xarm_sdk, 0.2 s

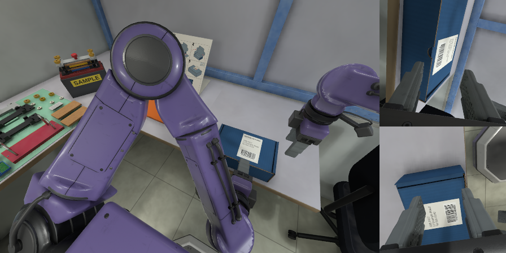R 503 -111 185, 0 1 -100, -100 -5 0, 50. L 391 -3 118, 91 3 -41, 41 2 91, 50. Base. Camera 120 36 575, 59 31 -75, 46 -89 0
right.set_servo_cartesian([502.8, -111.3, 185.2, -180.0, 0.4, -87.2])
right.set_gripper_position(452)
left.set_servo_cartesian([391.0, -3.1, 117.8, 114.0, 0.2, 91.9])
left.set_gripper_position(455)
base.move(0.0, 0.0, 0.0)

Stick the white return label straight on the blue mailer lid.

right.set_servo_cartesian([504.0, -115.4, 187.0, -180.1, 0.2, -87.2])
left.set_servo_cartesian([391.1, -3.0, 117.4, 114.1, 0.2, 92.0])
